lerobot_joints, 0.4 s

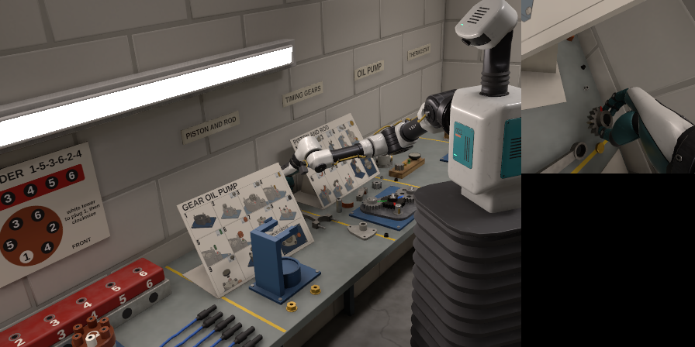R joints -5 58 97 28 -57 31, 436 -575 914, -2 -20 -98, 94 -33 5, 29, tips 15 27 124, 25 71 125, 5 71 125, -10 42 56, -22 42 51. Torso joints 390. Base. Camera 807 1069 1695, -16 -91 -38, -97 21 -9
{"j1.pos": -5.0, "j2.pos": 57.9, "j3.pos": 96.6, "j4.pos": 27.8, "j5.pos": -56.9, "j6.pos": 30.8, "grip.pos": 30, "thumb_x.pos": 15.0, "thumb_y.pos": 27.4, "thumb_z.pos": 124.3, "index_x.pos": 24.7, "index_y.pos": 71.4, "index_z.pos": 125.1, "middle_x.pos": 5.4, "middle_y.pos": 71.0, "middle_z.pos": 125.1, "ring_x.pos": -9.8, "ring_y.pos": 41.7, "ring_z.pos": 56.4, "little_x.pos": -21.9, "little_y.pos": 42.0, "little_z.pos": 51.0, "t1.pos": 389.8, "forward.pos": 0.0, "left.pos": 0.0, "turn_left.pos": 0.0}

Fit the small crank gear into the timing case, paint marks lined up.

{"j1.pos": -7.6, "j2.pos": 59.2, "j3.pos": 109.1, "j4.pos": 18.2, "j5.pos": -80.7, "j6.pos": 58.9, "grip.pos": 15, "thumb_x.pos": 17.7, "thumb_y.pos": 57.6, "thumb_z.pos": 112.4, "index_x.pos": 22.2, "index_y.pos": 55.0, "index_z.pos": 120.4, "middle_x.pos": 5.4, "middle_y.pos": 55.6, "middle_z.pos": 119.5, "ring_x.pos": -10.8, "ring_y.pos": 43.7, "ring_z.pos": 55.4, "little_x.pos": -21.3, "little_y.pos": 41.3, "little_z.pos": 51.5, "t1.pos": 389.9, "forward.pos": 0.0, "left.pos": 0.0, "turn_left.pos": 0.0}
